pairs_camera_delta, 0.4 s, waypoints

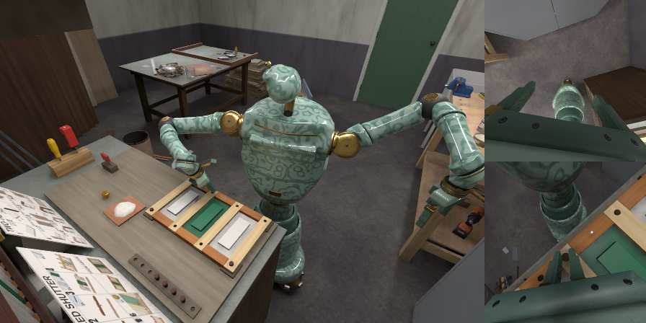R -136 120 1089, 42 58 70, 43 55 -72, 14. L 620 182 782, -2 80 61, -91 24 -34, 110. Base. Camera 827, 1 -80 -61

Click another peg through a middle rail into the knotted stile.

R: position x=+0 y=+4 z=+3 rotation rx=+0.1 ry=-0.3 rz=+0.4 grip=-8 | L: position x=+0 y=-1 z=-1 rotation rx=-0.3 ry=+0.0 rz=-0.1 | base forward=+0 left=+0 turn_left=+0.0
